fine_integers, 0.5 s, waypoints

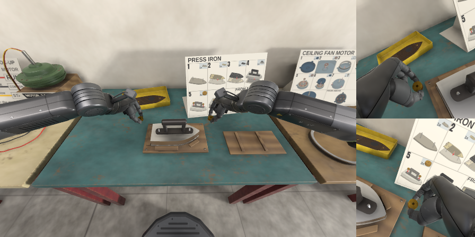R 530 -147 97, -1 29 -96, 100 4 0, 10, tips 15 29 124, 16 64 125, 6 44 65, -10 42 58, -22 41 52. L 526 166 97, 1 -29 -96, -100 -4 0, 10, tips 15 -28 124, 16 -62 126, 6 -45 63, -10 -41 56, -22 -41 51. Base. Head 0 37. Camera 164 0 480, 68 0 -73, 0 -100 0
52966,-14694,9680,-20198,-21026,-2982,1048,1506,2859,12390,1563,6377,12523,639,4437,6520,-1005,4190,5808,-2160,4096,5244,52562,16638,9676,21012,-20274,3162,1006,1532,-2836,12416,1568,-6206,12569,628,-4477,6346,-955,-4139,5640,-2174,-4133,5112,0,0,0,-1,6491

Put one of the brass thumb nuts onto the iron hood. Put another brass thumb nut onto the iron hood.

48967,-6694,9480,-20123,-20991,-3082,0,1570,3281,12290,1623,5884,12413,640,4437,6620,-1023,4192,5841,-2117,4016,5405,48562,9638,9676,21013,-20299,3231,0,1619,-3938,12131,1749,-5163,12221,624,-4480,6334,-1056,-4329,5547,-2125,-4065,5124,1,4,-2,2,6492
